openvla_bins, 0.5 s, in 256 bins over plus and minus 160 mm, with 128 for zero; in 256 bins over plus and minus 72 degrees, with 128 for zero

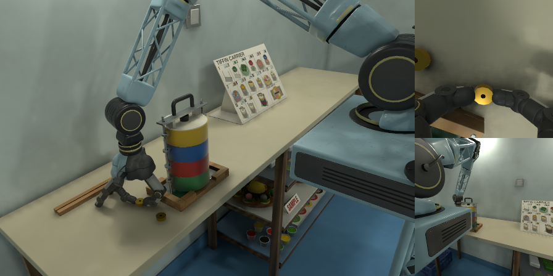R -195 190 948, 4 89 45, -97 -8 25, 21, tips 0 -24 157, 30 116 164, 0 20 158, -30 115 165. Base. Camera 592, -4 -89 -45

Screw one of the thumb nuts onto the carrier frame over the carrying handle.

128 118 123 128 128 128 9 128 129 128 128 124 130 128 127 128 128 124 130 128 128 128
